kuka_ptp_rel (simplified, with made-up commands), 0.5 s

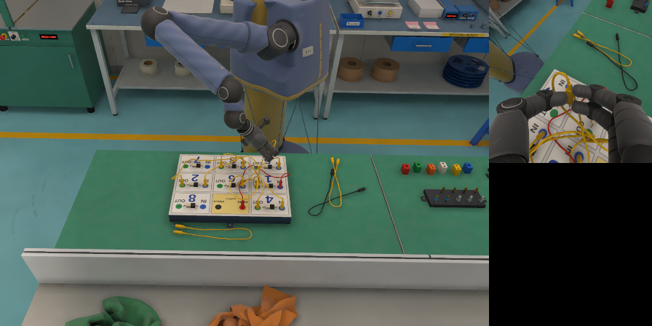R joints 41 119 -51 117 -52 47 131, 431 -632 161, 20 56 -80, 94 -35 -2, 5, tips 0 -15 159, 15 11 160, -15 13 160. Torso joints 554. Base. Camera 1167 -1550 1194, -50 53 -68, 71 70 2

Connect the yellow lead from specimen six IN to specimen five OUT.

PTP_REL {A1 5.64, A2 -0.55, A3 -12.89, A4 4.15, A5 5.81, A6 -2.53, A7 14.97}
GRIP(0.0)
SET_index({index_x 0.0, index_y -1.0, index_z -1.0})
